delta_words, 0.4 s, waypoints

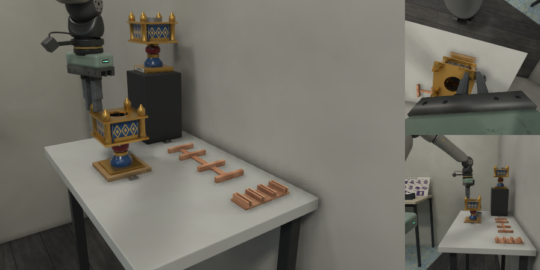R -252 202 797, 0 100 0, -81 0 59, 16. Base. Camera 357, 0 32 95, 100 -1 0

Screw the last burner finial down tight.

R cw 38 close 16 B500500500
